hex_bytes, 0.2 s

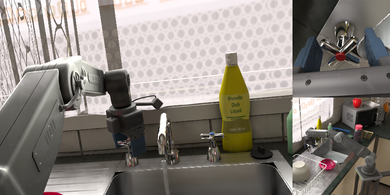R -78 279 822, 3 99 13, 61 8 -79, 70. Camera 1235, -2 18 98, 99 12 0

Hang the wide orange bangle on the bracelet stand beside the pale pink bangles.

800800800800800800404
